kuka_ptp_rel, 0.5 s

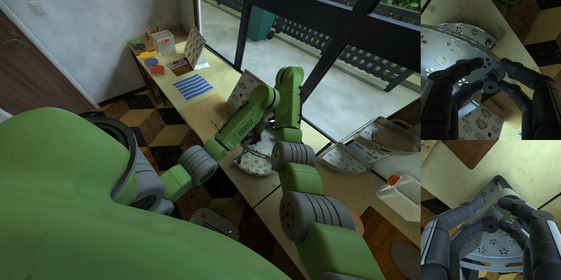R joints -17 52 11 48 124 143 -147, 654 -20 323, 0 0 -100, 31 -95 0, 19, tips 18 -17 147, 18 17 147, -18 18 147, -18 -18 147. L joints -21 -6 83 37 116 152 66, 501 35 323, 0 0 -100, -32 95 0, 20, tips 18 18 146, 18 -18 147, -18 -18 146, -18 18 147. Torso joints 825. Base. Camera 97 31 897, 47 24 -85, 45 -89 0

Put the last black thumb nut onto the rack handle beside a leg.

R: PTP_REL {A1 -0.03, A2 0.04, A3 -0.32, A4 -0.02, A5 0.42, A6 -0.53, A7 0.44}
R: GRIP(19.0)
L: PTP_REL {A1 0.15, A2 0.07, A3 -0.90, A4 0.84, A5 0.79, A6 -0.45, A7 0.37}
L: GRIP(19.9)
